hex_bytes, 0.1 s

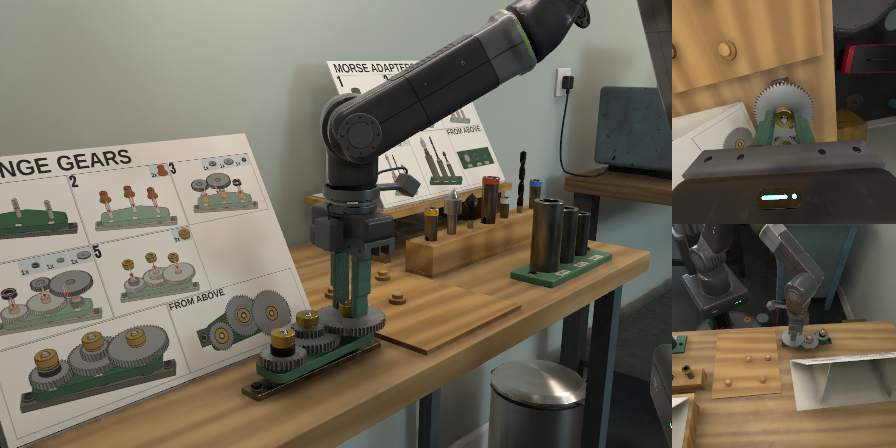R 19 304 834, 0 100 0, 61 0 -79, 27. Camera 365, 0 23 97, 100 0 0

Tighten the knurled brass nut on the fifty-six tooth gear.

800800800801802AB2E01
